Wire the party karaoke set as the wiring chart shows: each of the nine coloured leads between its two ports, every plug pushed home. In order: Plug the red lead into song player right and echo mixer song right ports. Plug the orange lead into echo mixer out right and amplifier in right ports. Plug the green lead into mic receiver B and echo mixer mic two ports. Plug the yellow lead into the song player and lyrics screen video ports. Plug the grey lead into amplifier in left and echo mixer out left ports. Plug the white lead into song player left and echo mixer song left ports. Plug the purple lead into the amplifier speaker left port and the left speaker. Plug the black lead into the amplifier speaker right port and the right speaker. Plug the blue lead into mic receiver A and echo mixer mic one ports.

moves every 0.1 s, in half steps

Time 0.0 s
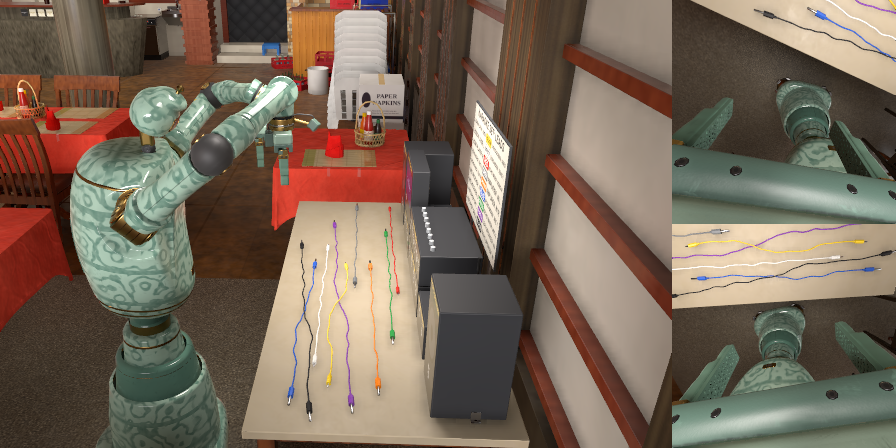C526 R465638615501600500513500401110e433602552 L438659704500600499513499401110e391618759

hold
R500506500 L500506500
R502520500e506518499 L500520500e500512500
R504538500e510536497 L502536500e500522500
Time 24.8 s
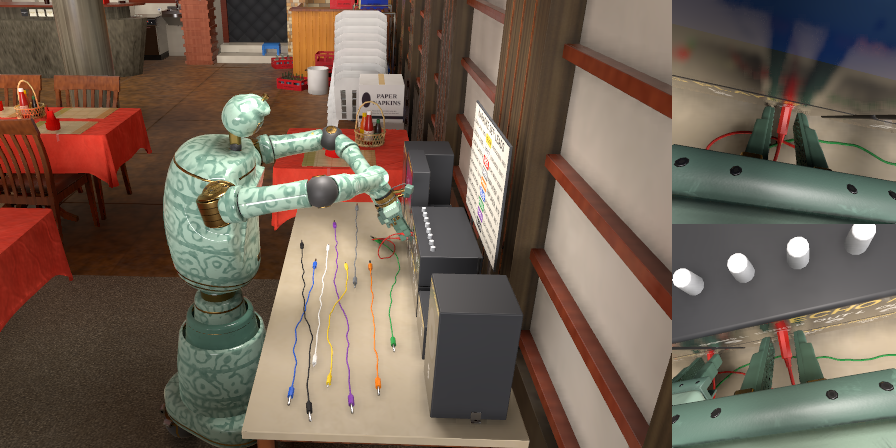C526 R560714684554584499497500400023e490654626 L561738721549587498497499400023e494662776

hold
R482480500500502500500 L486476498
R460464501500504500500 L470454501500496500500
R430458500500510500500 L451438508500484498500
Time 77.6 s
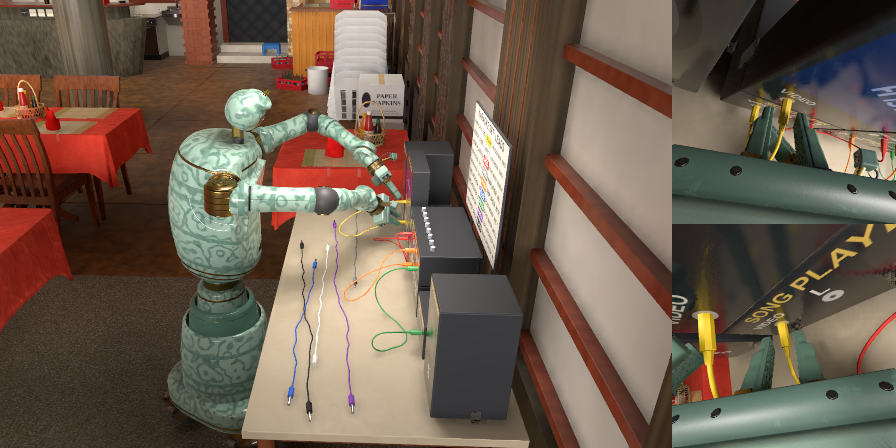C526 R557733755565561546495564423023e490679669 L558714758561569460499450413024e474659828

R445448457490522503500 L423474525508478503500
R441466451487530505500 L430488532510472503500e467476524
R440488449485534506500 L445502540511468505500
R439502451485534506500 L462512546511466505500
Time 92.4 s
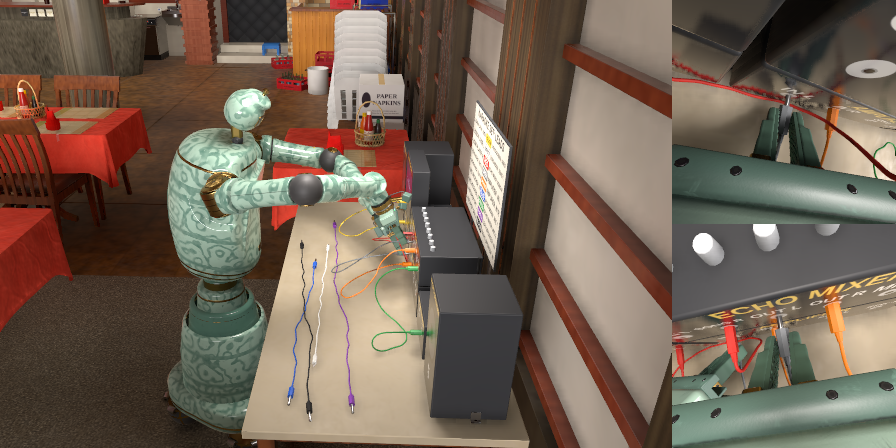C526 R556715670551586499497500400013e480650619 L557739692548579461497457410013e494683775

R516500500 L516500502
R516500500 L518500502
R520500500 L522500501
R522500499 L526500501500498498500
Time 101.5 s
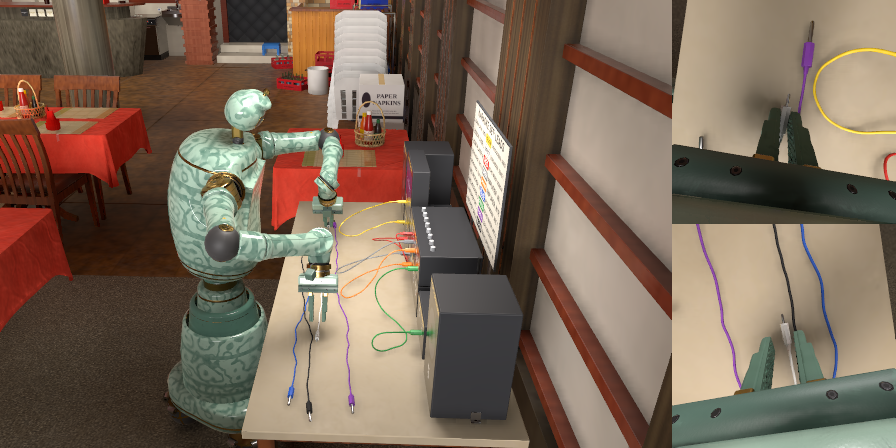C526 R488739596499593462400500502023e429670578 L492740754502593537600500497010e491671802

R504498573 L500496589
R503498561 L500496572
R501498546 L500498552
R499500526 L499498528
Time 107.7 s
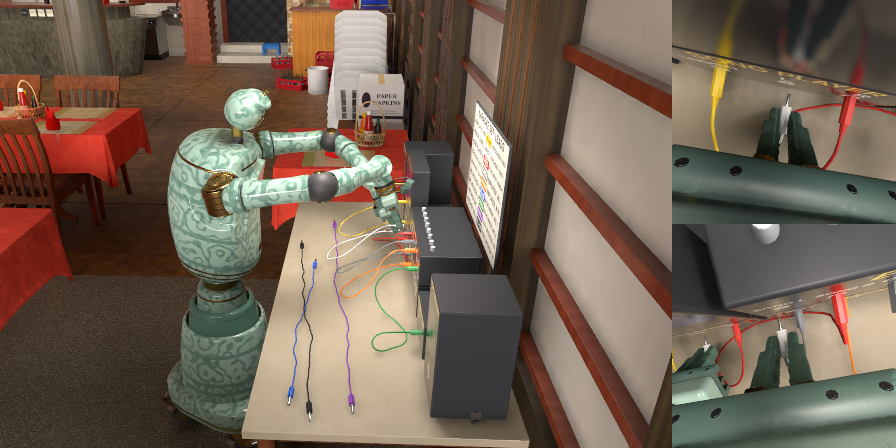C526 R554715700537593499497500400010e490658644 L555739737537592507497509400010e494668790

R505500495500498496500 L505498507500500498500
R505500493 L507496507
R505500493500500498500 L507498507500500498500
R507498495 L508498503
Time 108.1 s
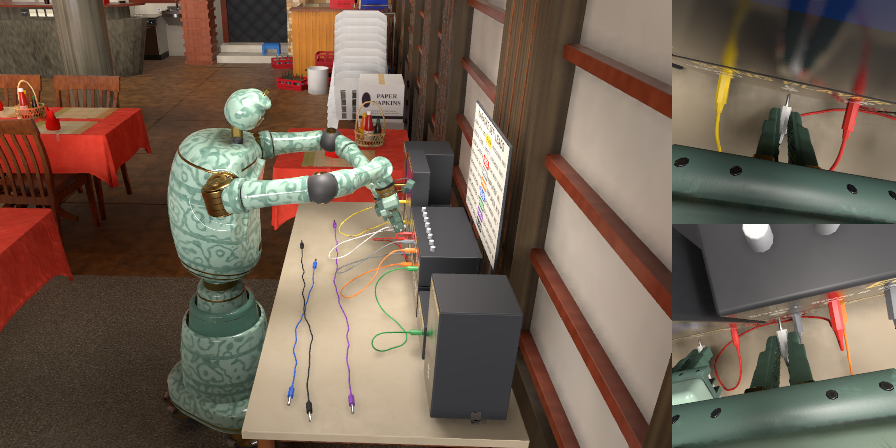C526 R556715699539592499497500400010e489658643 L557739738539592507497509400010e494668790

R510498499 L508498501
R510498501 L510498499
R510500499 L510498499
R512500499 L510500501
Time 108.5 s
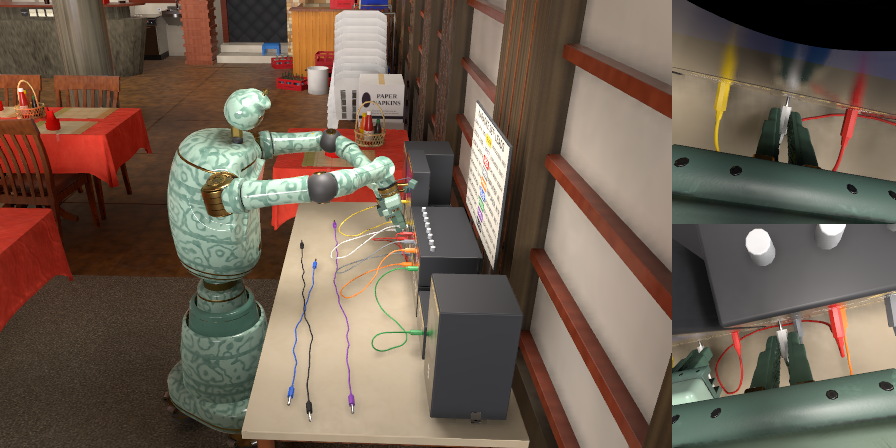C526 R558715699539592499497500400010e490658644 L559739738538592507497509400010e494668789

R512500499 L512500501
R514502500 L516498500
R514502500 L516500500
R518502498 L516500500
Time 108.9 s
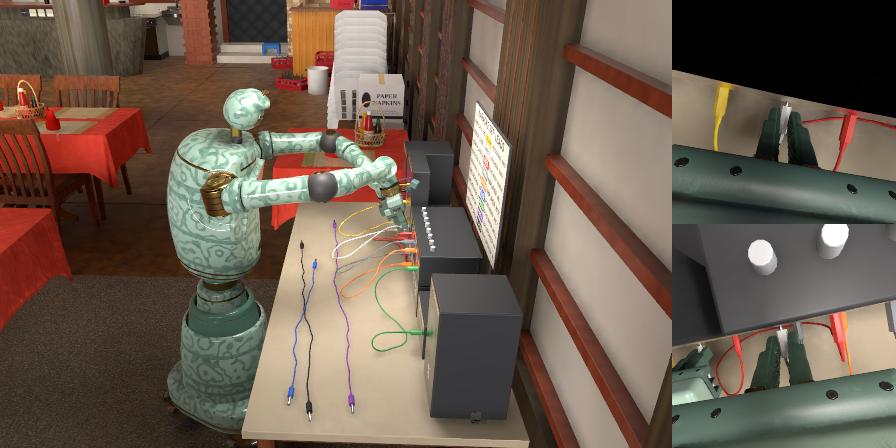C526 R559714699538592499497500400010e490659646 L560739738537592507497509400010e494669788

R520502498 L520500500
R524502499 L524500501
R522502499 L524500501
hold
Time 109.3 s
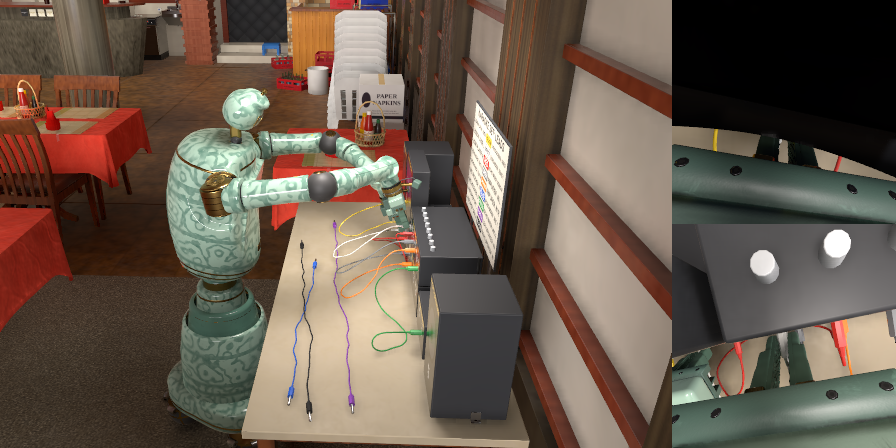C526 R560714699537593499497500400010e490659647 L561739738537593507497509400010e494670786

hold
hold
R510502499 L510500501
R502502498499500494513 L502500502499500494514
hold
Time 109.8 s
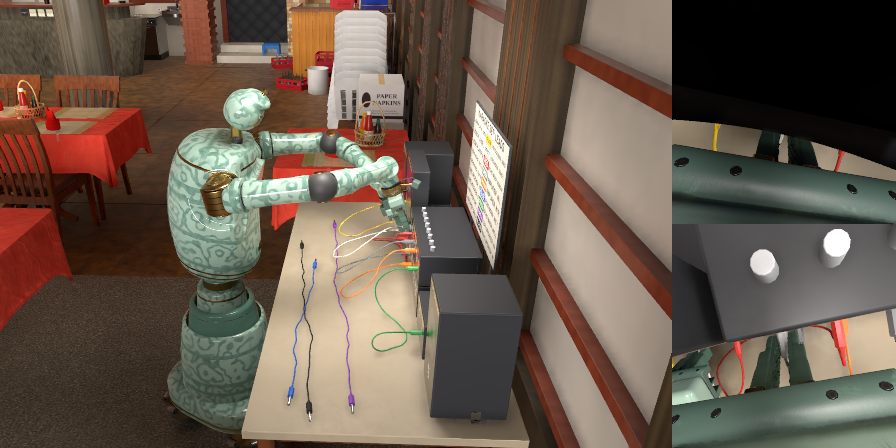C526 R560714699539592499497500400010e490659646 L561739738538592507497509400012e494669787

R502502498500500498500 L502500502500500498500
hold
hold
L498498500
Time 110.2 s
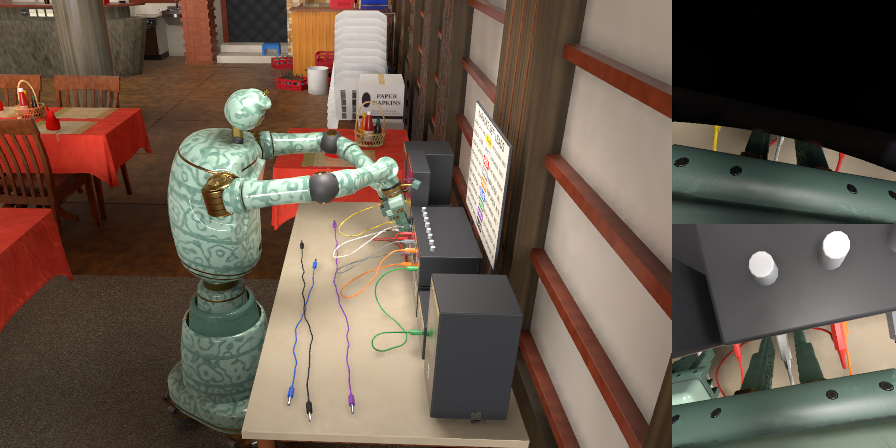C526 R560715699539592499497500400023e490659646 L562739738539592507497509400024e494669787

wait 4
R498498502
hold
hold
hold
R488476501 L492480499e499494508
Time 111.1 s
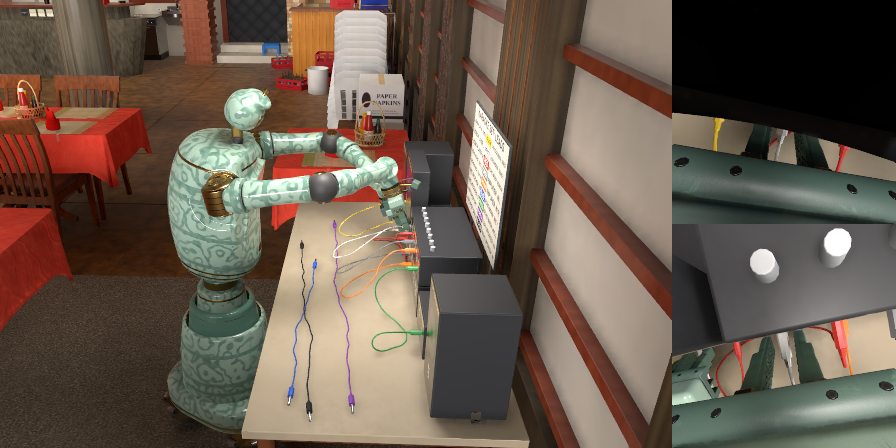C526 R560715699539592499497500400023e490659646 L562739738539592507497509400024e494669788

R474452499500502500500 L484462498500498500500
R457438487500508498500e488462466 L478444497500492498500
R445444467500514498500e482464448 L478436499498488498500
R447470433500520500500 L475434503498482500500
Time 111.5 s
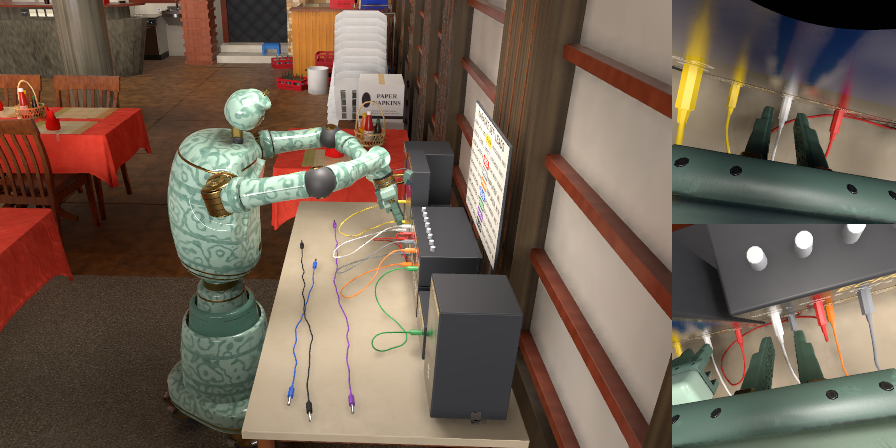C526 R552705696540591497492500400023e488652639 L558729738539592508502508400024e493663790

R455496406500524500500 L471438509498478500500
R458512392500526500500 L464448514500474498500
R458512390500526500500 L459456519500472498500
R460512391498526498500 L455468525500470498500
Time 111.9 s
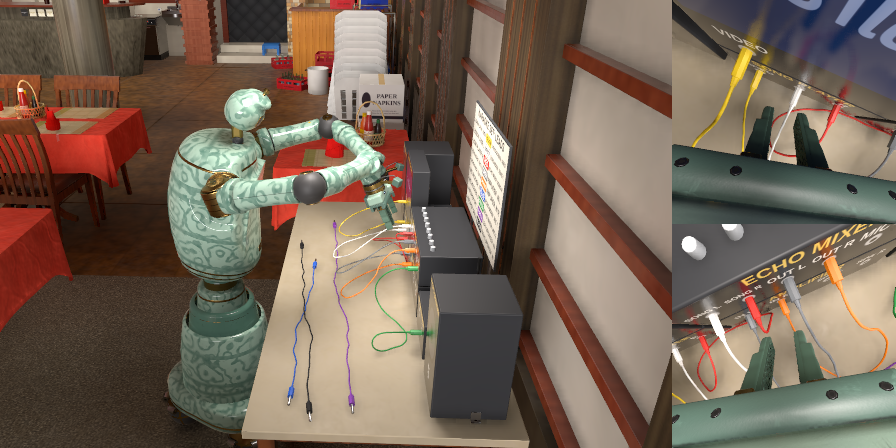C526 R544705676540591490475501403023e481650621 L551718741539591515519507402024e491655794

R463510389498528498500 L455478527498470498500
R465510387498528500500 L455484527498470498500
R469508386498526500500 L457484527500468500500
R471506386498526500500 L457486527500468500500
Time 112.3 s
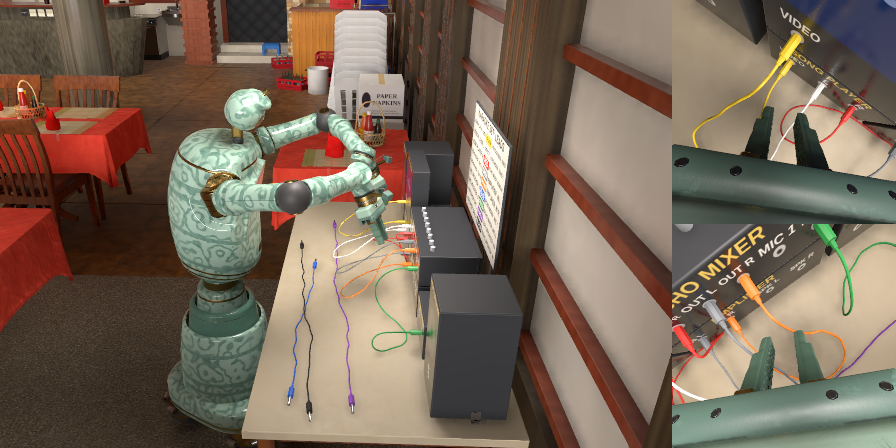C526 R537707653539590482457501410023e471651606 L542714747536591522540506409024e489650798

R473506384498526500500 L455488527500470498500
R477504385498526500500 L455492527500470498500
R479502385498526500500 L457494527500470498500
R481500385498528498500 L457498525500470498500
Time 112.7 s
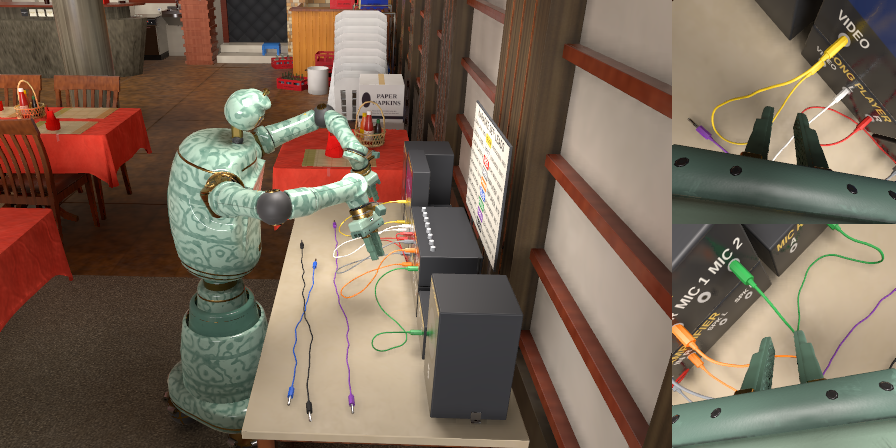C526 R532708629536590475442501419023e459653594 L533712752533590529559505419024e487647802

R483500385496528498500 L457502525500470498500
R483498385496526500500 L457506523500470498500
R483498385498526500500 L459510523502470498500
R483500385498526500500 L459514523502470498500
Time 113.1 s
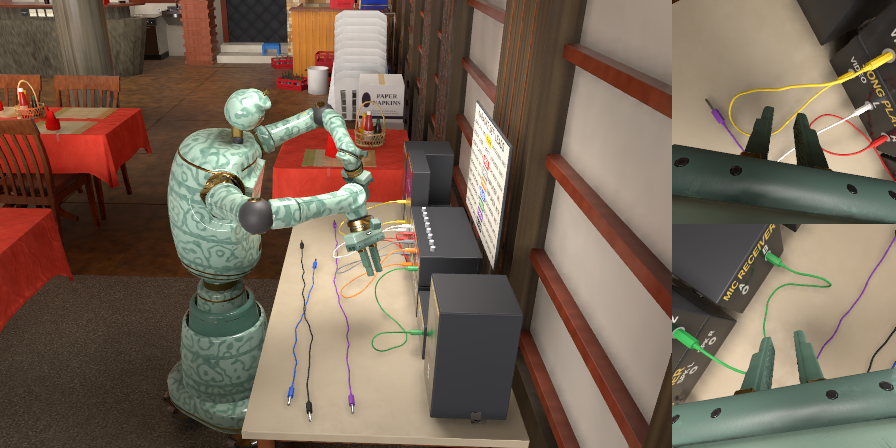C526 R528708605531589468427501431023e448656587 L525713757527589536575503434024e486647804

R481504385496526500500 L459518523500470498500e501518510
R481506387496526498500 L461522524500470498500
R481512389496526498500 L461524524502470500500
R479520389496526500500 L461526522502470498500
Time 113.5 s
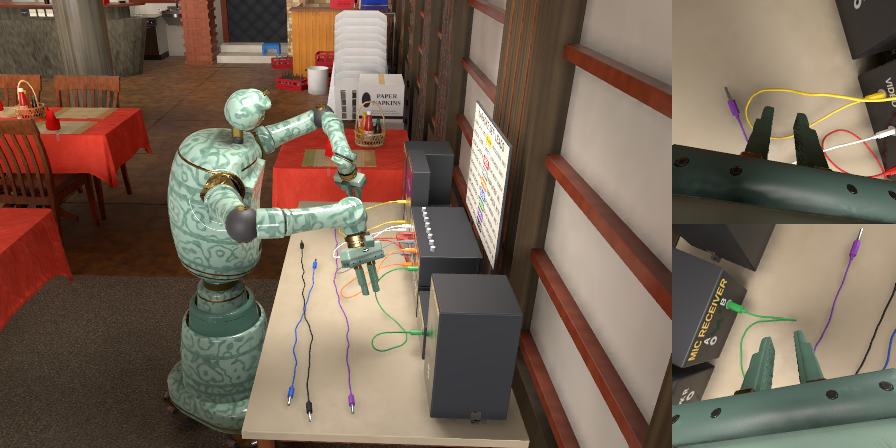C526 R525710582525589461416501446023e441659582 L517718762520589542588503452024e485650807

R478524391496526500500 L461530522502470498500
R476530393496528500500 L461532522502470498500
R476536395496526498500 L461532522500470498500
R476544397496526498500 L461532522500470498500
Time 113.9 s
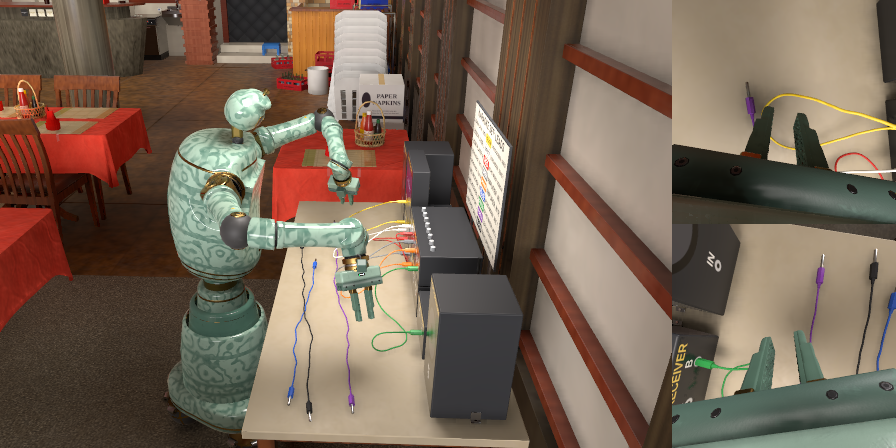C526 R520716559517588456407500463023e438663581 L509724767512588546596501472024e486654809

R477548401496526500500 L461532520502470498500
R477550405496526500500 L461532520502472500500
R477552405496526500500 L463532520502472500500
R477552407496524498500 L468530518502474498500
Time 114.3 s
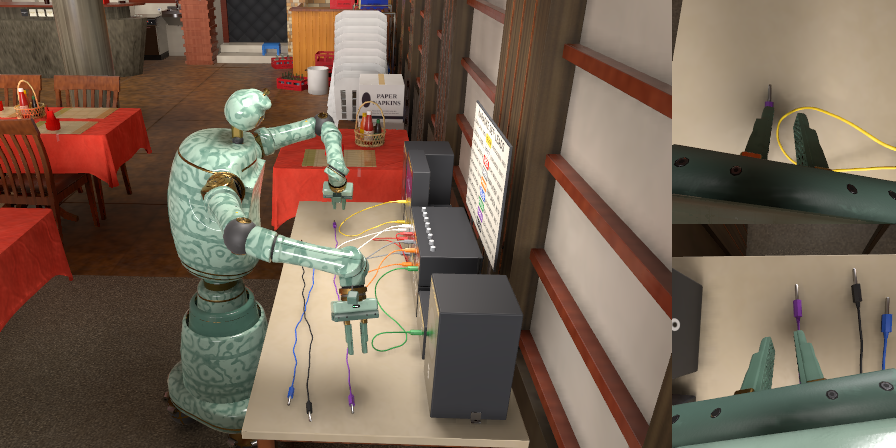C526 R515727538509587452402499481023e441667582 L501731771503587549600501493024e485660812

R479550417498522498500 L472532515502478498500
R484550444498516498500 L479534510502482500500
R491546471498508500500 L487534507500488500500
R497530490498504500500 L494522503500494500500
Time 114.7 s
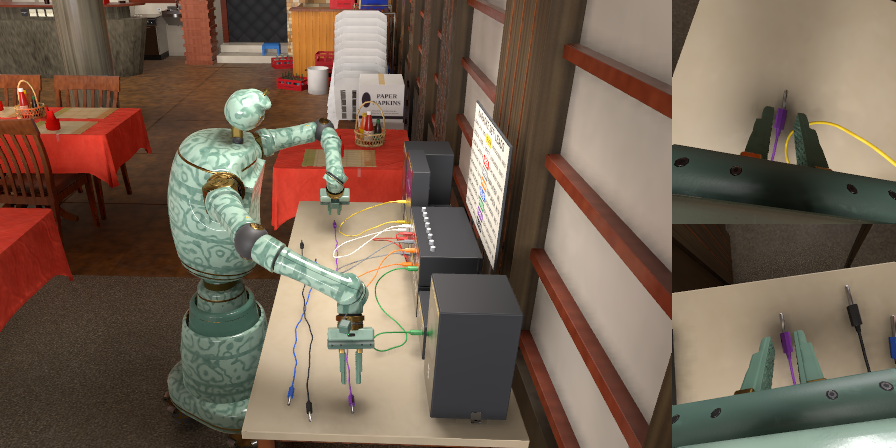C526 R512738526503587451400500494023e447672584 L497738773497587550600500506024e485665813

hold
L498500500
hold
R500502500 L500502502500500500496
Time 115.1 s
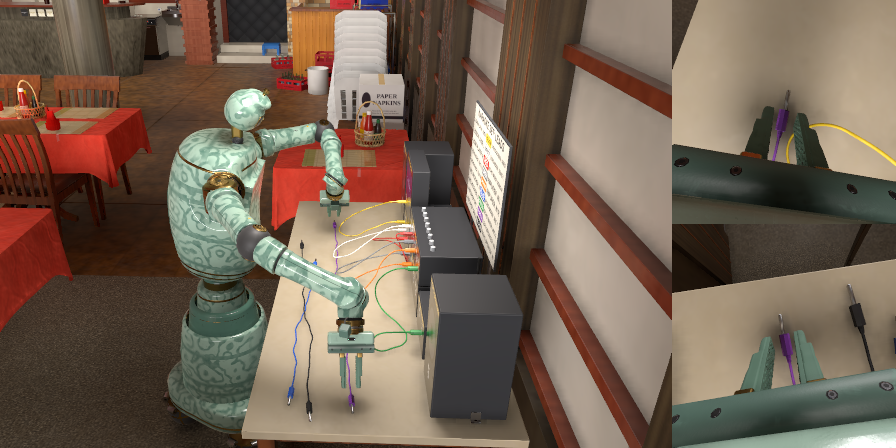C526 R512739525503587450400500494023e448673584 L497739773497587550600500507024e486666813

R504516502 L500514514
R505534505 L501528524500502500500
R504542504 L501536524
R502542502500502500500 L500538516500502500500
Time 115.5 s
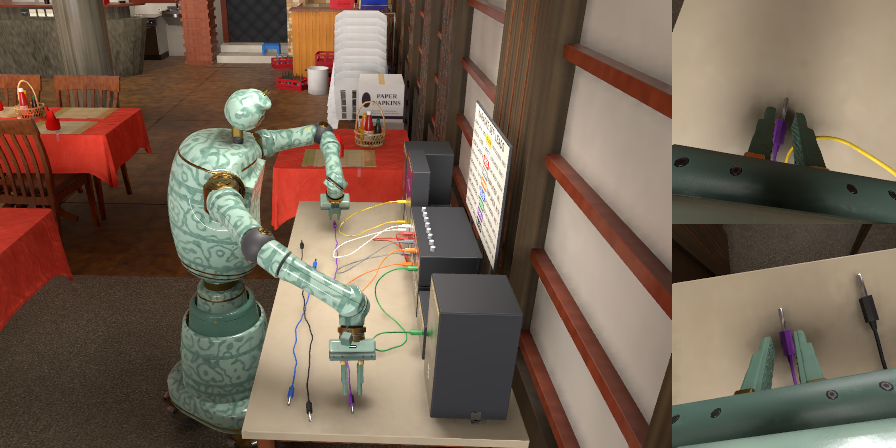C526 R513746526503587450400500495023e450676586 L497745777497587550600500506020e484669815

R500536502 L499536506
R500526502 L500532496
R498512500 L500518486
L500506480
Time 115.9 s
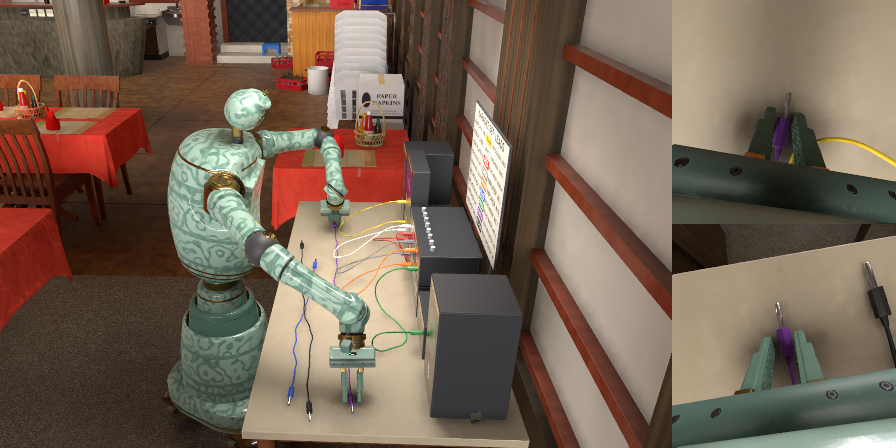C526 R513751526502587450400500495023e452679587 L498751776497586550600500506020e485673814

L501502478
L500504482
L501504490
R500502500500500500476 L500502496498500500480
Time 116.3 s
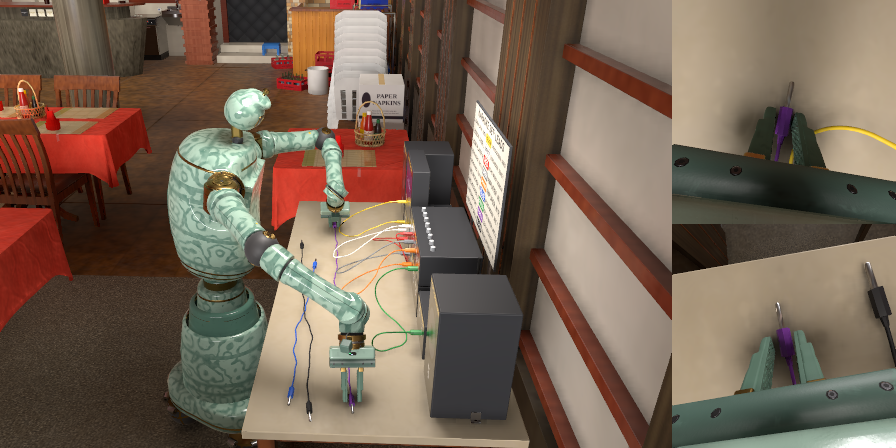C526 R513751526503587450400500495023e452679587 L498751774497586551600500506020e487674811

hold
hold
hold
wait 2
R498478502500496500500 L500480498e497494506
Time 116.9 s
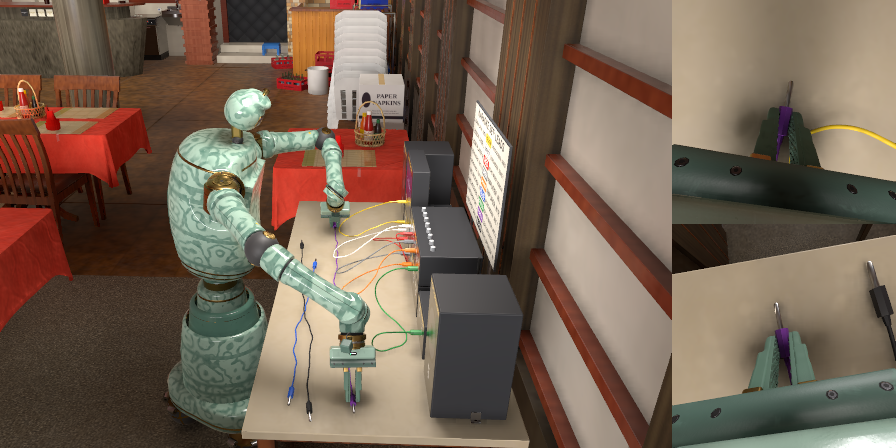C526 R513751526503587450400500495013e452679587 L498751773497587550600500506013e487674811

R495456509500492498500 L500454498e495476509
R486444533501484494500 L500426500e493454511
R477454562503476492500 L498412502500502500500e493442505
R470472585503470490500 L498406500502508500500e491436507
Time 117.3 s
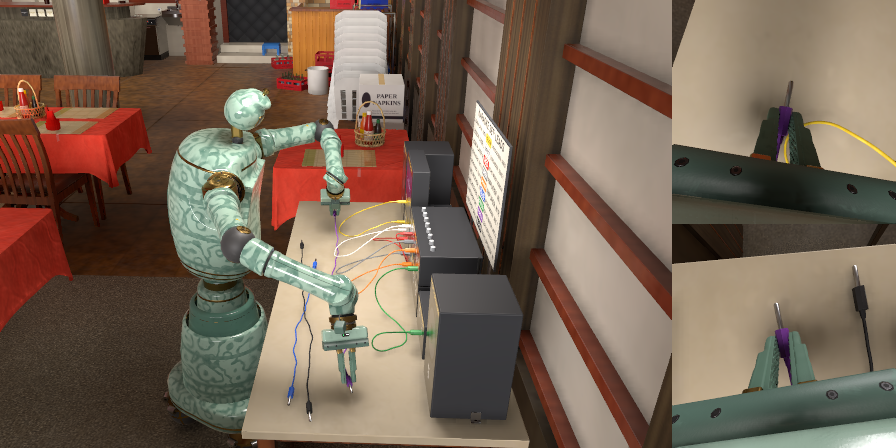C526 R510741535514586451402505481013e438672581 L498735773498587549600500504013e485666813

R468488599503468488500 L502410500502516500500
R469494607505466489500 L506424503502524500500
R473494610507464489500 L507444505500530500500
R481494613507464489500 L515464508500534500500
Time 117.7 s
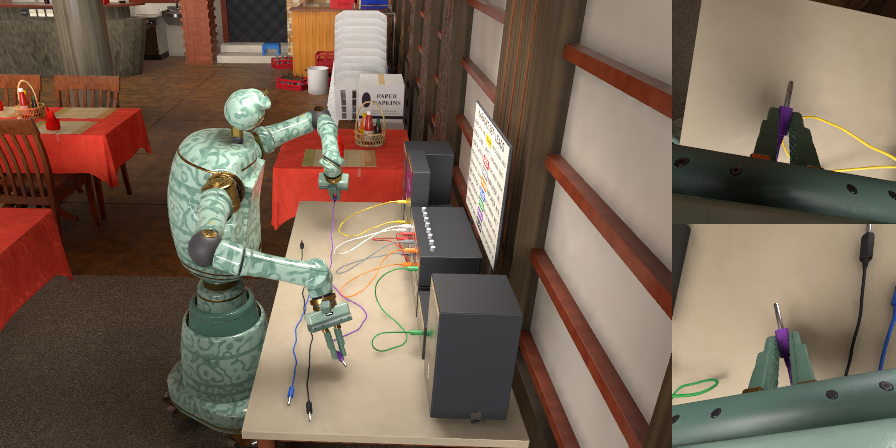C526 R504739557532585459410514458013e418673577 L499721774507587549599500486013e482654815

R487496613507466491500 L523480511500536500500
R493496616507466491500 L530494516502536500500
R499496615509464491500e473508503 L536504520500536500500
R505494615509464491500e486508502 L540512523500536500500
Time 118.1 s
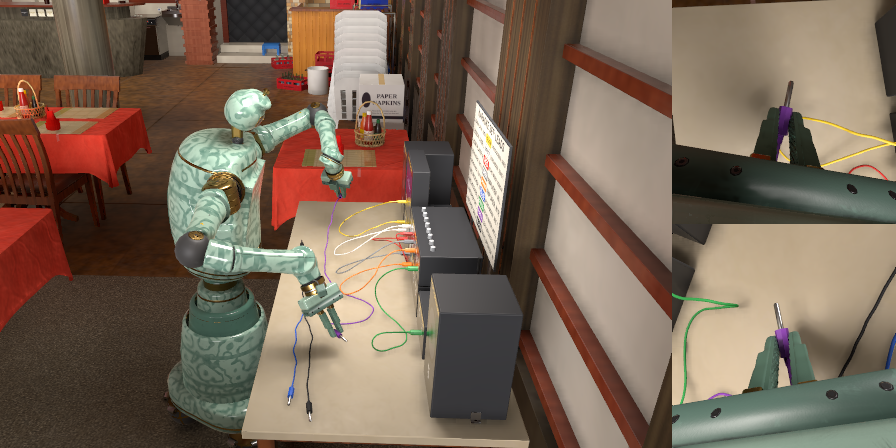C526 R503738580546584473424522439013e410674577 L506721777519587546592500461013e479650818

R506494618511464491500e496506502 L541514525500536500500
R506494618511466491500 L541514525500536498500
R504496617511466491500 L542516523498536498500
R504494619511464493500 L542516523500536500500
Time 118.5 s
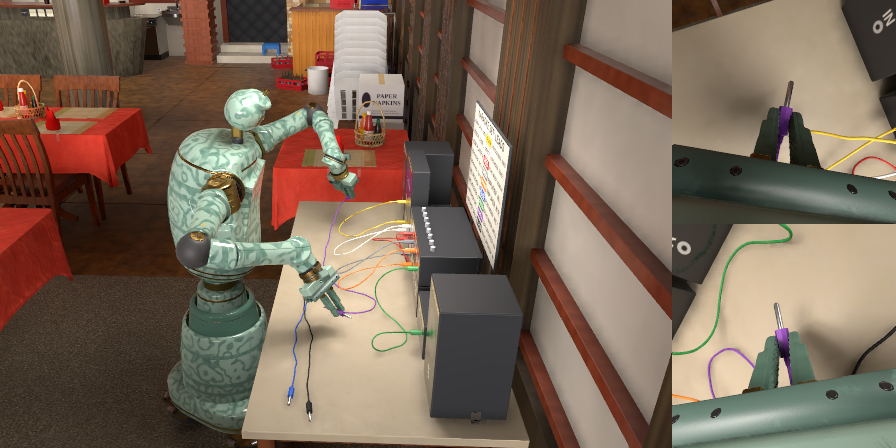C526 R504737604556582490442530424013e410675577 L515724782531587539579500438013e475652824

R504494619511464493500 L542516523500538500500
R502494619513464495500 L540516523500538498500
R498494619513464495500 L540516523498536498500
R498494619513464495500 L540516523498536500500
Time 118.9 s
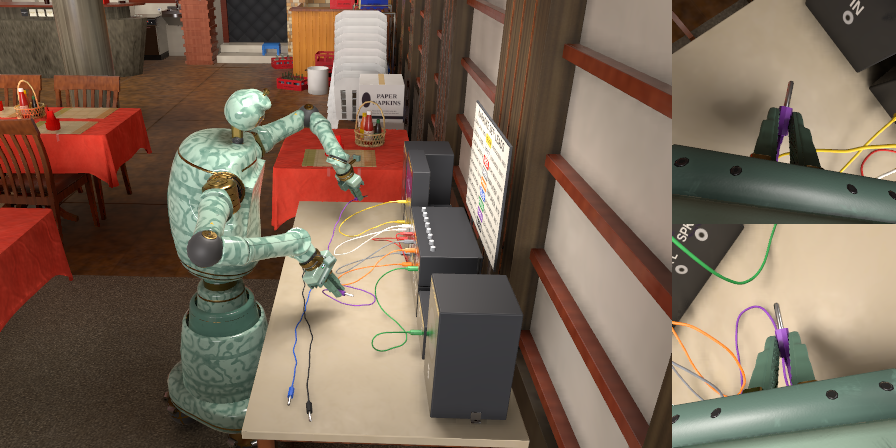C526 R504735628559580511464538415013e417674577 L524727787540587530560500420013e470655831

R503494617513466495500 L540516523500536500500
R522498609512466497500e579488511 L540516523500536498500
R545500598512466497500e592482519 L540516523500536498500
R573502565510474499500e592482525 L540516523500536500500
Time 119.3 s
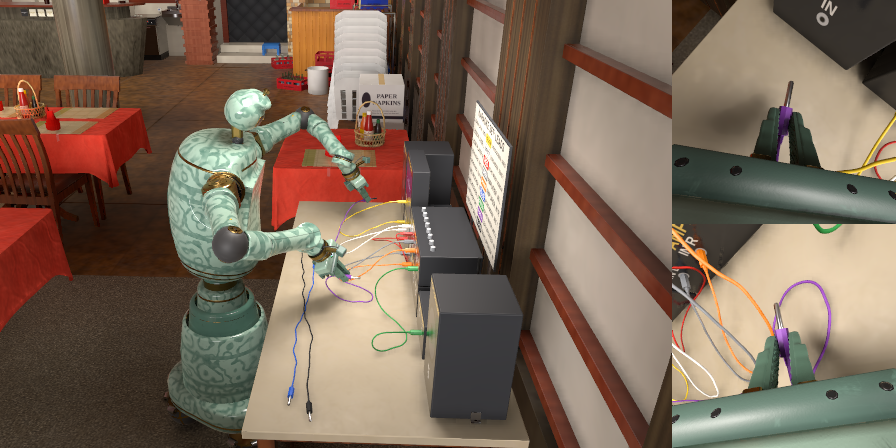C526 R511735650556577531486546412013e433672579 L532731791547586519537500407013e466659836

R592506537506482499500e587488530 L540516523500536500500
R605508512504486498500e581486534 L540516521498536500500
R608508503504490498500 L542516519498536498500
R605508496504492498500 L550518518498532498500
